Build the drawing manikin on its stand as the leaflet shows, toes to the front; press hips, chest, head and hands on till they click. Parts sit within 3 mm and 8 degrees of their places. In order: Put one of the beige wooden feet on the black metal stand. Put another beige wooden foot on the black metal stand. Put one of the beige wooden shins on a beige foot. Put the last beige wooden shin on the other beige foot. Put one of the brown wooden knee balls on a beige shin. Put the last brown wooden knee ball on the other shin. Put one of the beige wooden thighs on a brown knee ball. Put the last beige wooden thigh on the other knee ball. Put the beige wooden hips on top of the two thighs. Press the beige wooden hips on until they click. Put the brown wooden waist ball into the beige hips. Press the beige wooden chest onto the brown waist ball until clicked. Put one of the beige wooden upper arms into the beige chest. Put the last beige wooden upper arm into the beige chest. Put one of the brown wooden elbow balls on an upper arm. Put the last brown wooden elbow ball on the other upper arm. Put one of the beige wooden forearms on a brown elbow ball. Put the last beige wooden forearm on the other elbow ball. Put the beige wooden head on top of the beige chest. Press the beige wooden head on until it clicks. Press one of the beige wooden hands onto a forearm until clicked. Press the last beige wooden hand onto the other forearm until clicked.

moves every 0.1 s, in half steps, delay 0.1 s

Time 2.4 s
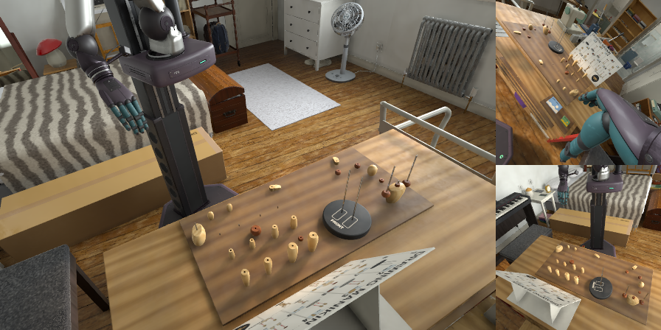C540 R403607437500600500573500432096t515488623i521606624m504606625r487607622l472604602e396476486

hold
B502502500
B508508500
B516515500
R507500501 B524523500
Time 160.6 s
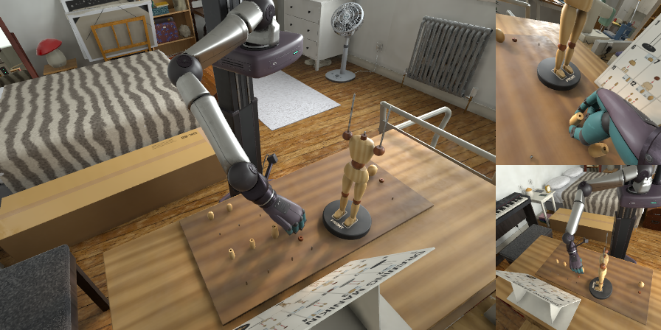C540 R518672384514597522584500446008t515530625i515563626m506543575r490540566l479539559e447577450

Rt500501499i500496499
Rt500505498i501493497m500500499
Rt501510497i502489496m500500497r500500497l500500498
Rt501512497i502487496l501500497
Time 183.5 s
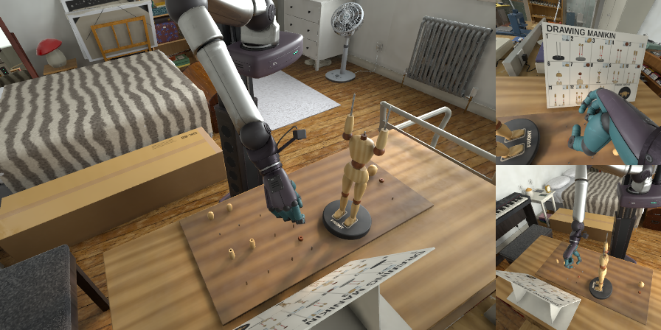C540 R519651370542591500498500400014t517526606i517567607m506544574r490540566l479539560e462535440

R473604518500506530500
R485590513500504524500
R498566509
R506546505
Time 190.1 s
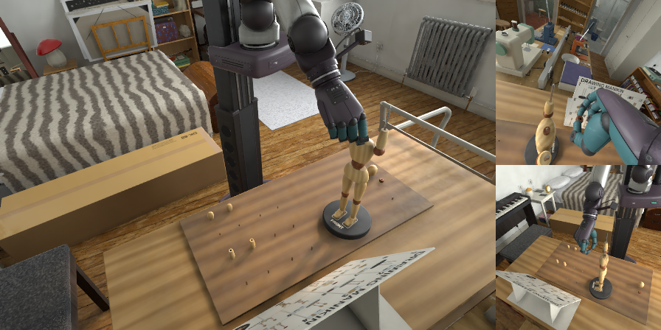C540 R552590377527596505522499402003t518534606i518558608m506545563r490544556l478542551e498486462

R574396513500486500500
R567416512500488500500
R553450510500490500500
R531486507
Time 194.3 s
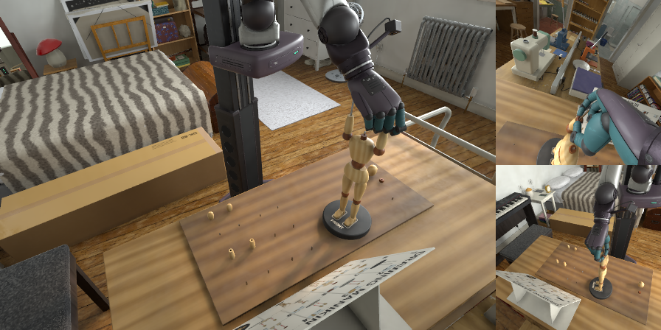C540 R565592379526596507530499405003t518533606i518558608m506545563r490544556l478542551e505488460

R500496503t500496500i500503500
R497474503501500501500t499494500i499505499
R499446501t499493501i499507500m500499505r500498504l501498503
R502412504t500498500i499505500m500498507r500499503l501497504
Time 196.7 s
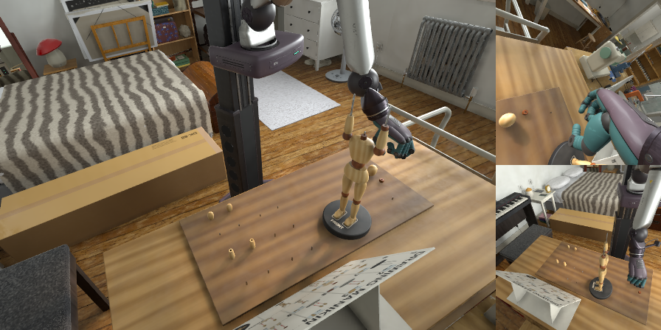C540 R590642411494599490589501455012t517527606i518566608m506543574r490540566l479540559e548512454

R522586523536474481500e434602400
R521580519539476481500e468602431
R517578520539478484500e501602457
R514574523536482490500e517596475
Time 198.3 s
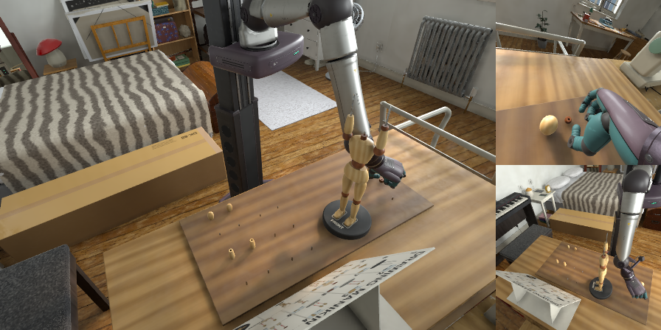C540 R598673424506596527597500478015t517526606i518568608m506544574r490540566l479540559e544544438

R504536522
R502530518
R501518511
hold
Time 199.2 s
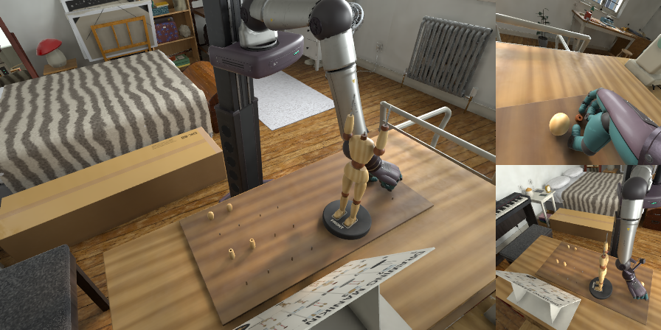C540 R598679427506596527597500478010t517528606i518565608m506543574r490540566l479540559e545549438

Ri501495500
Rt500502500i501495500
Rt500502500i501495500
Rt500503500i500495500
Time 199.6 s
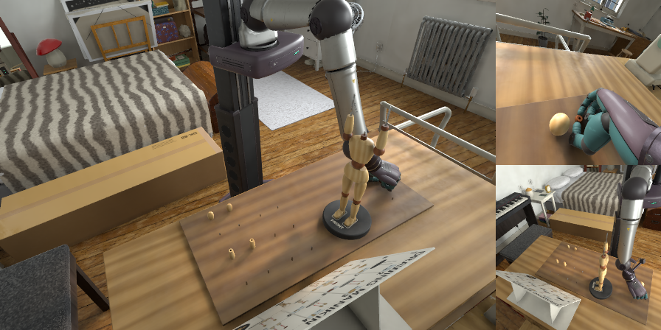C540 R598679427506596527597500478005t518531606i519559608m506543574r490540566l479540559e545549438

Rt500500499i500499500
Rt500502498i500498498m500500499r500500499l500500499
Rt501505498i501496497m500500497r500500497l500500497
hold
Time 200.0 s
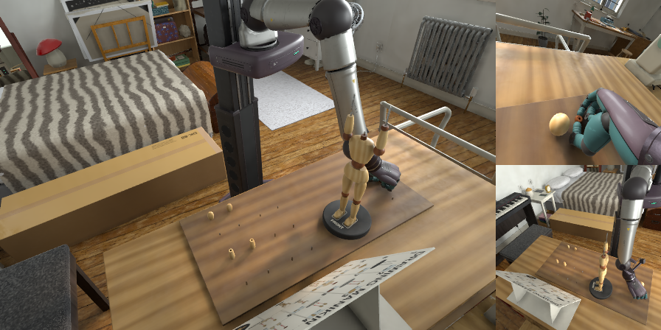C540 R598679427506596527597500478004t518532606i518558607m506544573r490540565l479540558e545549438

R499498501t500501500i500498499m500500497r500500497l501500498
Rm500500497r500500497l500500498
Rm500500497l500500498
Rm500500497r500501498l500501498
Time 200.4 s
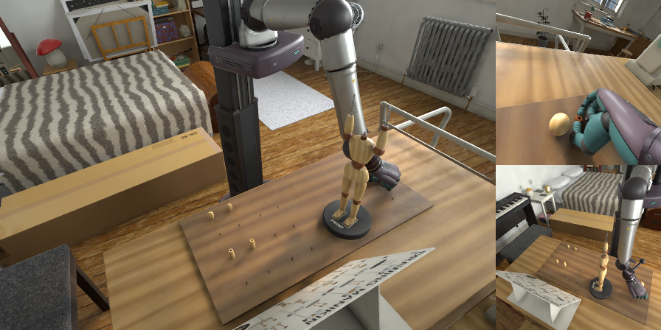C540 R598679427506596527597500478004t518532606i518559608m507544569r491540561l479540555e544549438

hold
hold
R499480501
R499456501
R499424501e493432507
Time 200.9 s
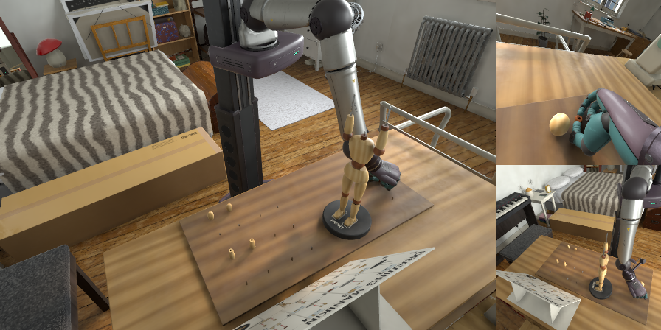C540 R598678427506596527597500478004t518532606i518559608m507544567r491541560l479541554e544546438

R494402500e491412513
R488384495e487396520
R481374491500502500500r499501499
R474368487500504500500
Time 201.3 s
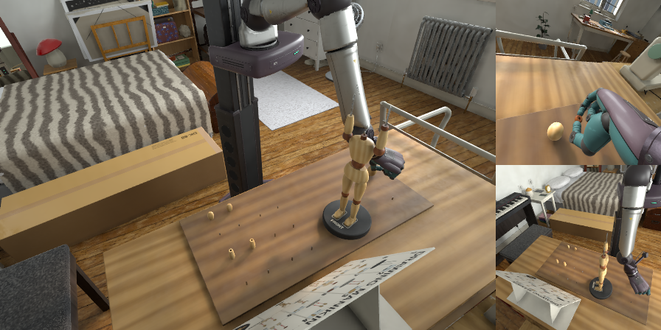C540 R598662426506596527597500477004t518532606i518559608m507544567r490541560l479541554e542530441

R468368485500506500500t500502498i501497498m500501499r500501498l500500499
R464368481i501496498m500501498r500501498l500500498
R462370479501506501500t500503498m500500497r500501498l500501498
R458372475501506501500i501495498m500500497r500501498e469408553
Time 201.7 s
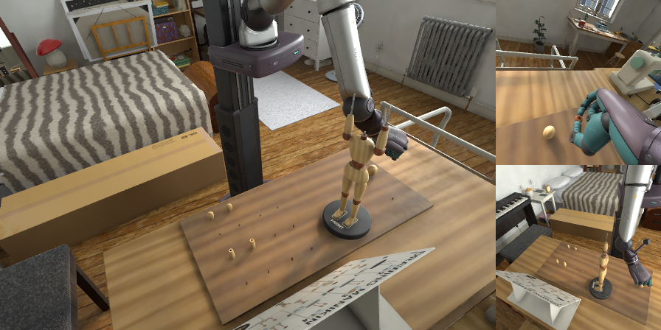C540 R593640423507596526597499474004t518533606i519559607m507545565r490542558l478541552e538511448

R452374473501506501500
R446378467500506500500t500504498i501493497m500501499l500500499
R440380465500506500500
R437384462501506499500
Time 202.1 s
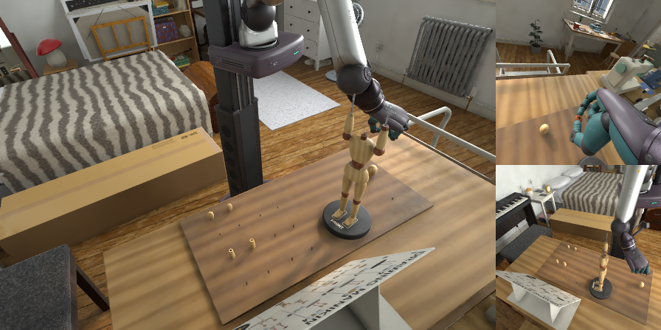C540 R585619418508596526596500471003t518533606i519558608m507545563r490543556l478542551e532497457

R433388461503506500500
R427392458501506501500
R424394456500506500500
R423394454500506500500
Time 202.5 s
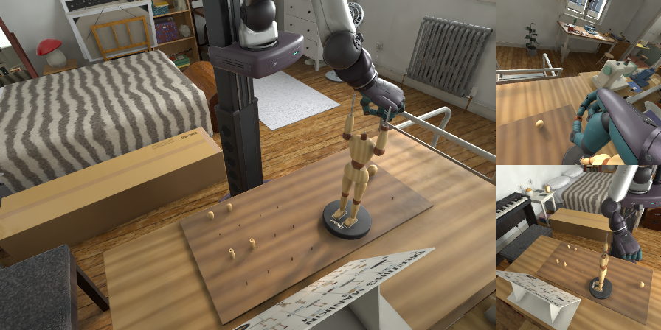C540 R574600411509596526594500467003t518533606i519558608m507545563r490543556l478542551e526489465

R421396453500506500500e463472523
R421398453501506501500e464476519
R424404453500506500500t499503498
R429422457t499501499i501495498
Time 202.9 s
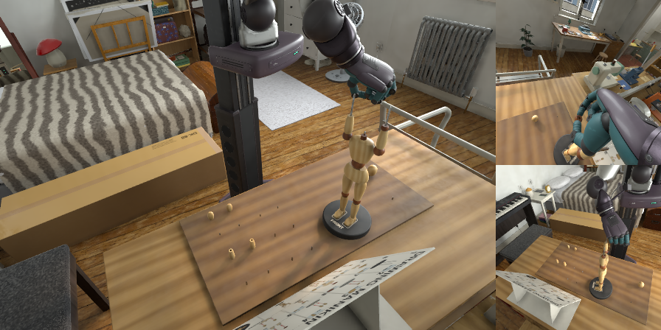C540 R561583403510596525593500464003t518533606i519558608m507545563r490543556l478542551e520484469

R439446463500504500500m500499502r500500501l501500501
R459480477i500496498r500499502l501499502
R478506488m500499503
R493516499l500499502
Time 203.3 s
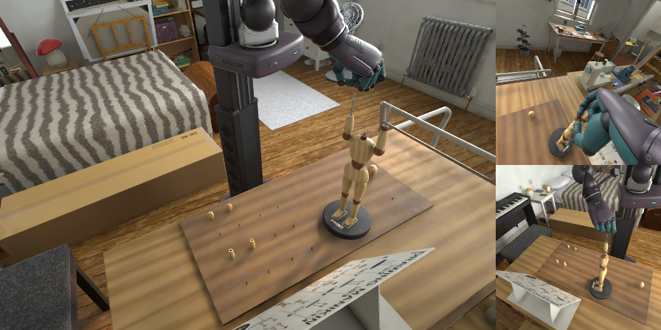C540 R552575396511596525592500462003t517533606i518558608m507544565r490542558l479541552e518484468

hold
hold
hold
hold
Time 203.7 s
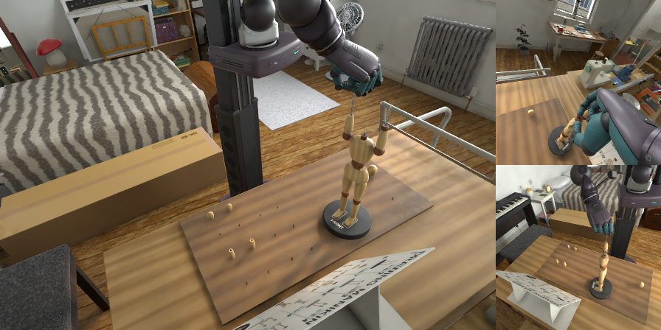C540 R552577396511596525592500462003t517533606i518559608m507544566r490542558l478540554e518484467

hold
R500500503500500497500
R500502503
R499506504500500497500
R497508503500500497500
R499508501
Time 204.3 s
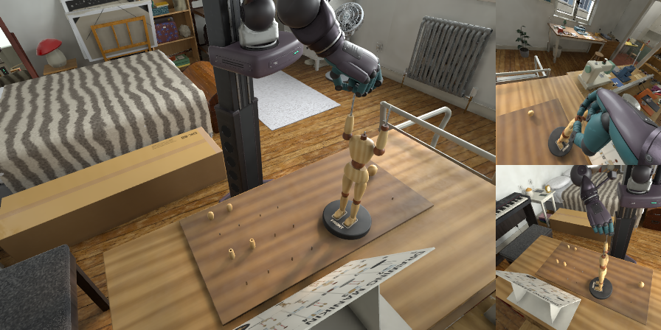C540 R552578397512596525592499462003t517533606i518559608m507544566r490542558l478540554e518485467

R499508501
R499508501
R499508501
hold
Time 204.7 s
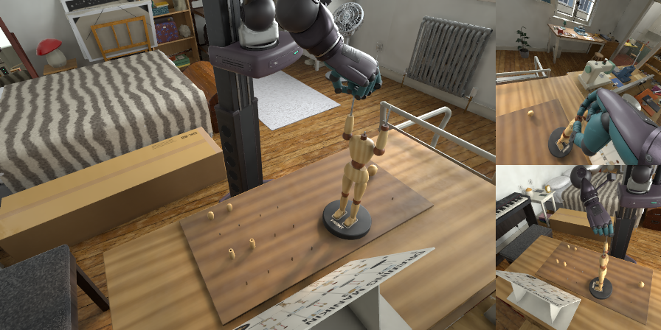C540 R552579397513596525592498462003t517533606i518559608m507544566r490542558l478540554e518485466

hold
hold
hold
R497512503
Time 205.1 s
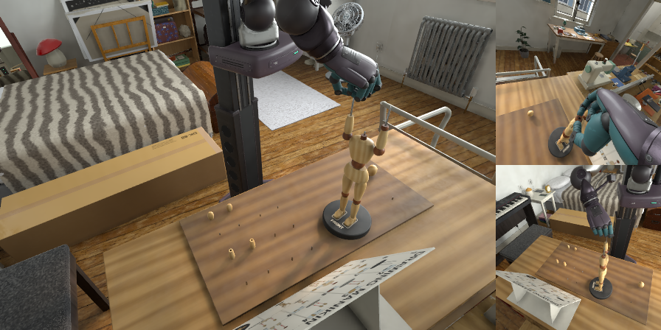C540 R552580396513596525592498462003t517533606i518559608m507544566r490542558l478540554e518485466

R497526503
R499544504
R499554504
R499554504
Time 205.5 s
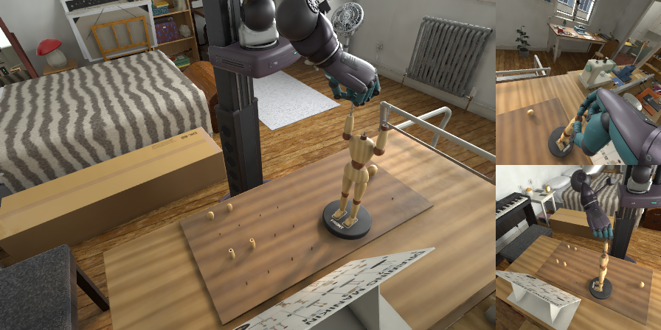C540 R552585396512596525592498462003t517533606i518559608m507544566r490542558l478540554e518487463

R497544503
R499526504i501494497
R500512503t500502499m500501499l500501499
Rt500503499i501493497m500501498r500501499l500501498
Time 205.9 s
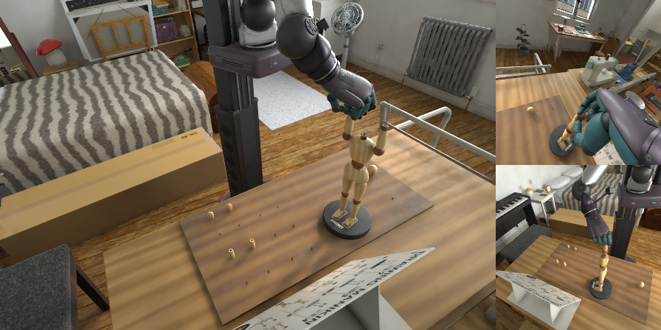C540 R552592397512596525592498462003t517533606i518559608m507544566r490542558l478540554e519489460

Rm500501498r499501498
Rt500504498i501492496m500500498
Ri502492496
Rt501503499i501494498r500500499
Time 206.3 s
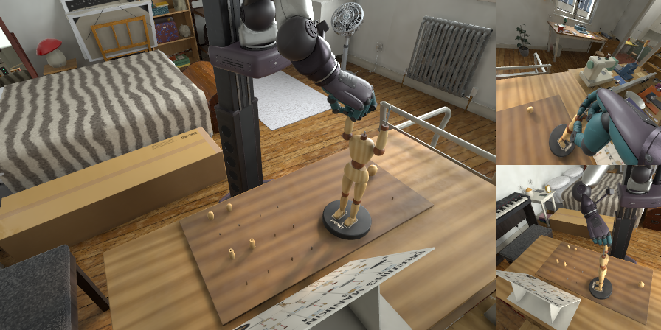C540 R552592396512596525592498462003t517533606i518558608m507545563r489543557l478541552e519490460

Rt501497507i499504509m500500501
Rt499480517i496525518m500499505r500500502l500500501
R497500503t495467517i496539514m500500506r500499504
Rt500462509i499535505m500500506r500498507l501498505
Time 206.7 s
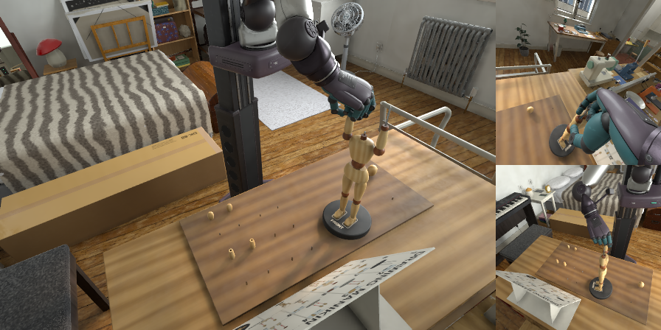C540 R552592397512596525592498462034t516514623i515583626m507544568r490542558l478541552e519490460

Rt501478502i501519499m500500506r500499504l501498507
Rt501488498i501508498m500499505l501499505
Rt499495499i500504499r500500502l501499502
Ri500503499l500500501
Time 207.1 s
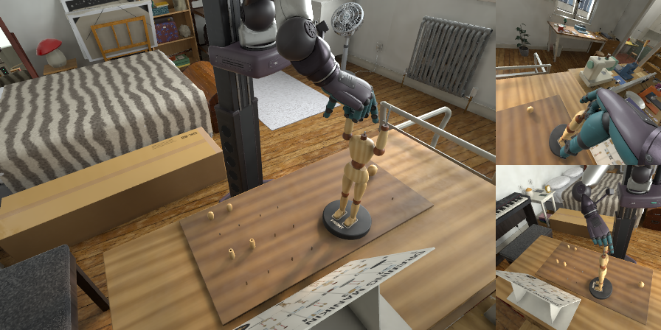C540 R552592397512596525592498462069t516490624i515604624m507543574r490541563l479539559e519490460

Rr500500502l500500501
R499496499t500508501i500489501r500499502
R491488483500500503500t500514501i500488501
R478486464502504504500t500514501i500487500
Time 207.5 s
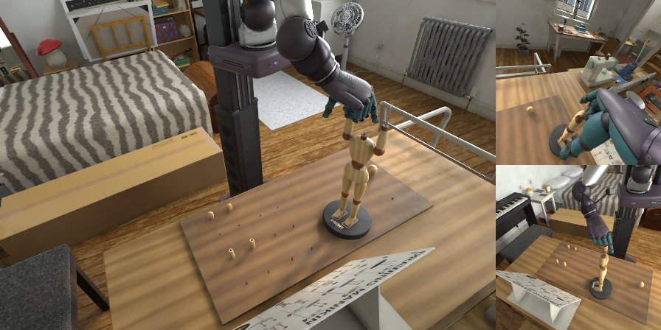C540 R551591396512596525592498462058t515496624i515595625m507543574r490540566l478539560e519490460

R452502451503512503500t500511500i500488500e484520472
R428528448501522501500t500511500i500487500e473526465
R409552455501532499500t500512500i500487500
R401568464501538499500t500511500i500488500
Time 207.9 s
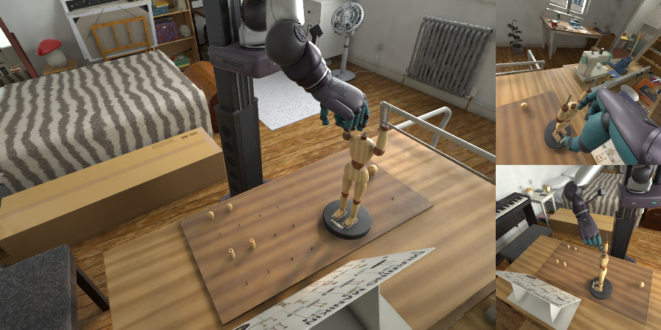C540 R542595387514596525588500452035t515511625i515579625m507543574r490540566l478539560e516494455

R398576470501540499500t500510500i500489500
R397580471501540499500t500509500i500495500
R397582471501540499500t500499500
R397582471501542499500t500503499i500493499m500500499r500500499l501500499
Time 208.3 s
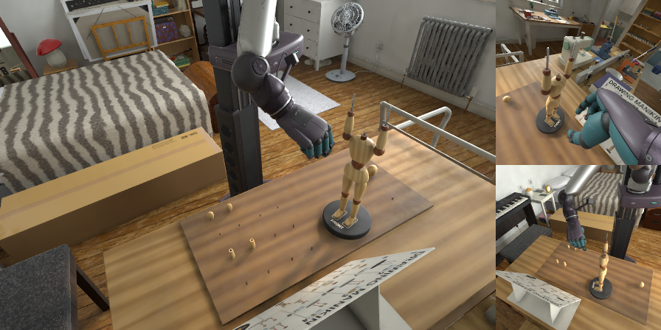C540 R525608381520595523575500433020t515521625i515570625m507543574r490540566l478539560e509500448

R398582472500542500500t500504500i500498500m499500500r500501500l501500500e449546461
R398582472500542500500t500505499i500497499
R398582472500542500500t500503500i500502500m500500501r500500501
R400582474500540500500
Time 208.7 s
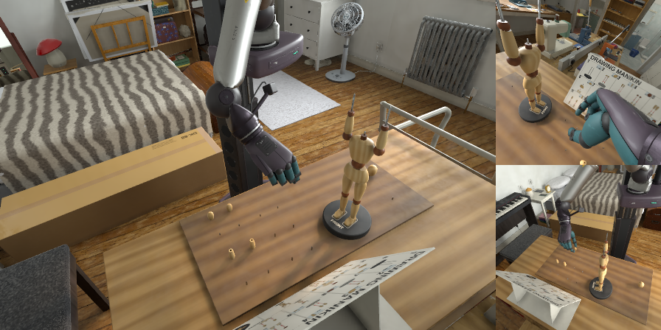C540 R508622376526595518556500417015t515525624i516566625m506543574r490541566l479539559e501508441

R400580474499540499500
R400580474500542497500
R400580474500542497500
R400582474501542499500
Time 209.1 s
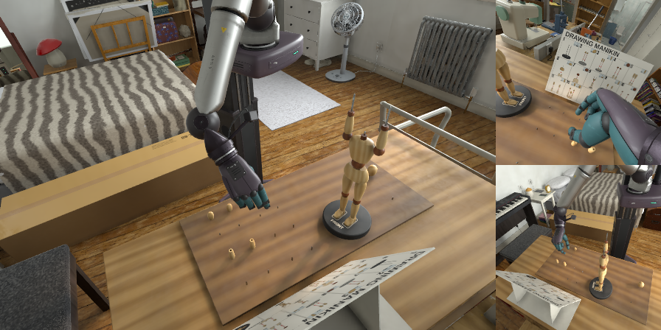C540 R492636370531594512535500407015t515525624i516568625m506543575r490540566l479539560e492519436

R400582474500542500500e441572482
R400582474499540499500
R402580474499540499500
R408580476499538499500
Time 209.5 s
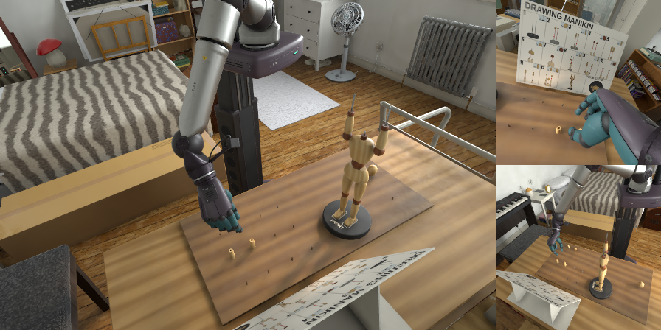C540 R475650365534594505513500401015t515525624i516568625m506543575r490540566l479539560e482532433

R428576478499534499500
R451570485499526499500
R480556490499516501500
R498540496499508501500
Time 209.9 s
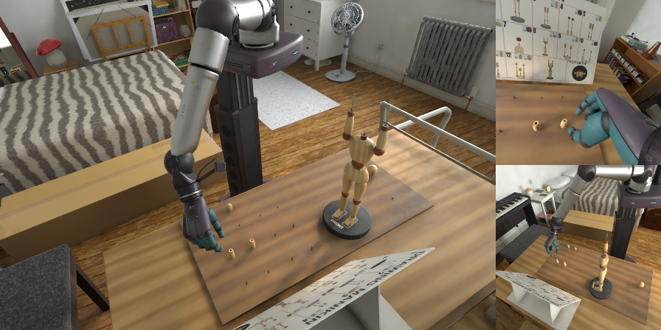C540 R466662362535594499497500400015t515525624i516568625m506543575r490540566l479539560e477544431

R506522500
R506508503
hold
hold
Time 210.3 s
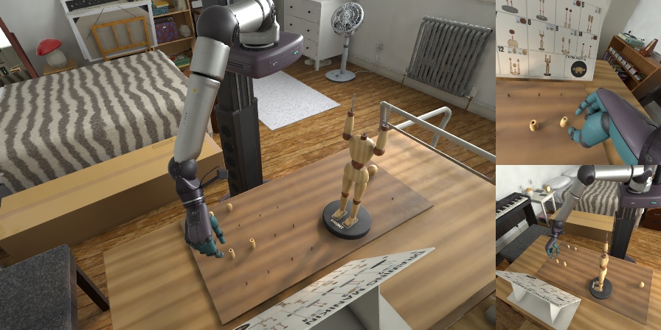C540 R466665361534594498495500400015t515525624i516568625m506543575r490540566l479539560e477546431

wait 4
R501498501
hold
hold
R500498503
hold
hold
R504504504
R510516504
R519528503
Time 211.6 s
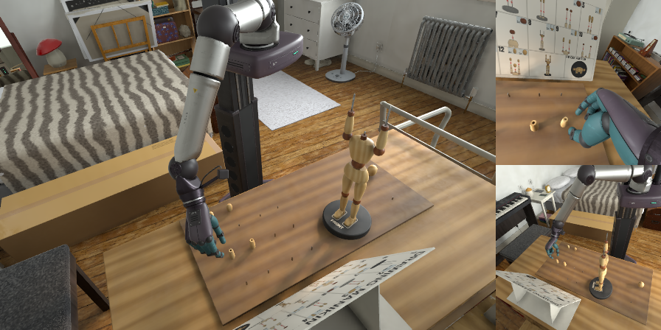C540 R467665361534594498495500400015t515525624i516568625m506543575r490540566l479539560e478547431

R524538503
R524538503
R521534503
R514522502
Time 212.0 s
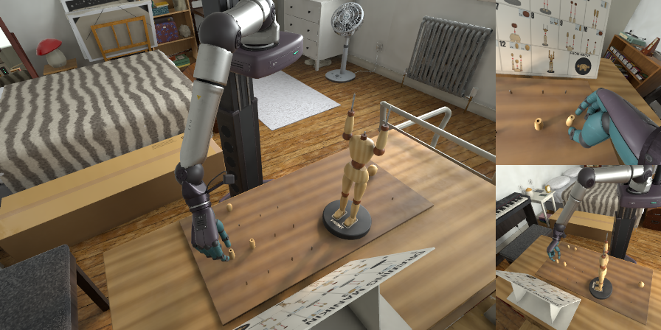C540 R470671361534594498495500400015t515525624i516568625m506543575r490540566l479539560e478551430

R507512501
hold
hold
hold
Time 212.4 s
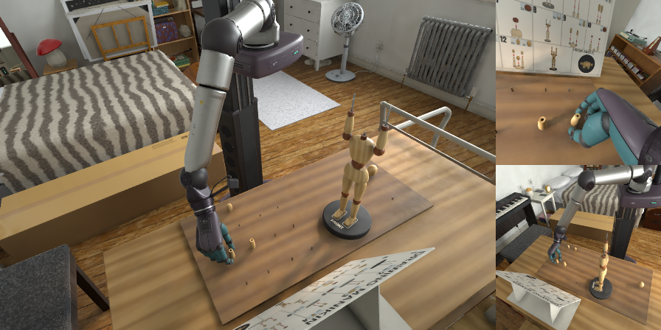C540 R472674361534594498495500400015t515525624i516568625m506543575r490540566l479539560e479553430

hold
Rt500504500i500497500
hold
Rt500504500i500497500
Rt500504500i500497500
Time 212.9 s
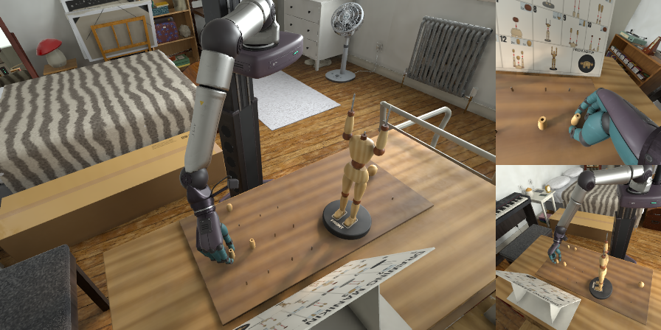C540 R472674361534594498495500400010t515529624i516565625m506543575r490540566l479539560e479553430

Ri500497500
Rt500503500i500497500
Rt500504500i500496500
Ri500496500
Rt499500500i499500500
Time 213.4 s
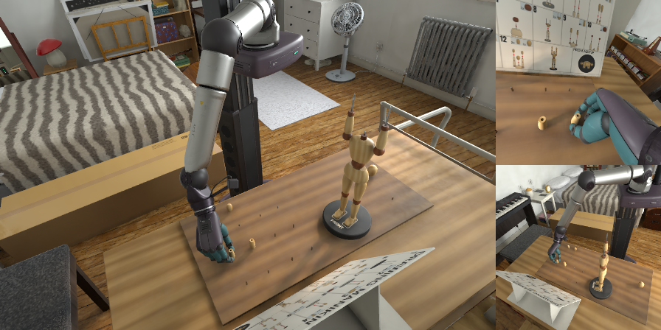C540 R472674361534594498495500400004t516533625i516561626m506543575r490540566l479539560e479553430

Rt500504499i501496499m500500499r500500499l500500499
Rt500508497i501492497m500500497r500500497l500500498
Rt501511496i502490496l500500497
Rm500500497r500500497
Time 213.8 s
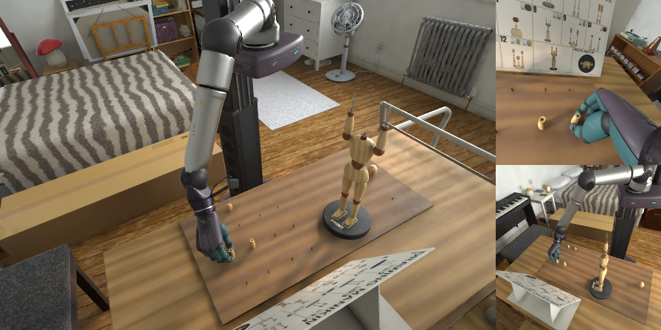C540 R472674361534594498495500400003t515534624i516560625m506543572r490540564l479539558e479553430

Rt501511497i501490497m500500497r500500497l501501497
Rm500500497r500500497
Rm500500497r500500497l501501498
Rm500500497r500500497l500500498
